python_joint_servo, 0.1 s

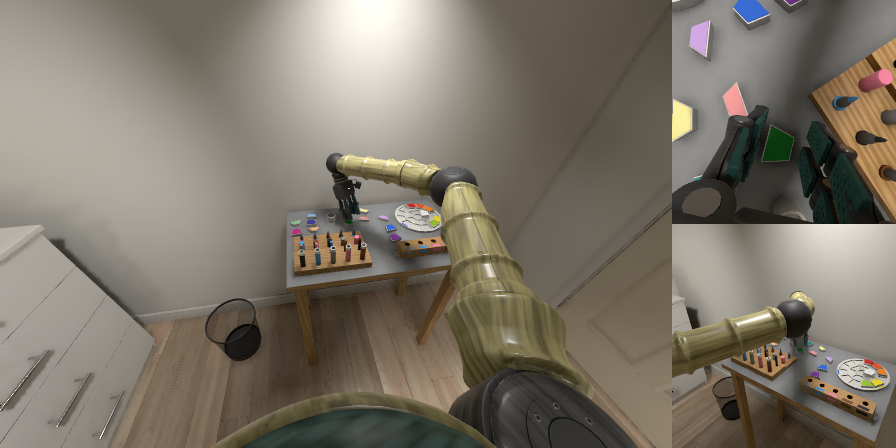R joints 93 43 75 64 -83 -102 -4, 847 -459 67, -36 -15 -92, -41 91 1, 44. Torso joints 603. Camera 129 -36 663, 71 -34 -62, -43 -90 0
arm.servo_j([1.629, 0.755, 1.303, 1.122, -1.450, -1.783, -0.074])
arm.gripper.move(0.044)
torso.move(0.603)

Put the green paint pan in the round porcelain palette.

arm.servo_j([1.617, 0.752, 1.313, 1.122, -1.463, -1.778, -0.077])
torso.move(0.606)
